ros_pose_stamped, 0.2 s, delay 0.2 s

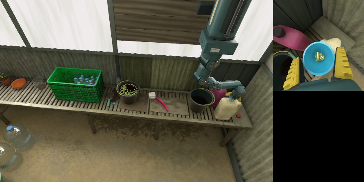R 191 -441 312, 46 -24 -86, -49 -87 -2, 92. Base. Camera -970 398 1520, 69 8 -72, 11 -99 0
pose: {position: {x: 0.1912, y: -0.4411, z: 0.3125}, orientation: {x: 0.931, y: -0.248, z: 0.261, w: 0.059}}
gripper: {position: 0.0917}
base: {forward: 0.0000, left: 0.0000, turn_left: 0.000}

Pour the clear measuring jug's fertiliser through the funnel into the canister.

pose: {position: {x: 0.1663, y: -0.4069, z: 0.3671}, orientation: {x: 0.939, y: -0.224, z: 0.256, w: 0.051}}
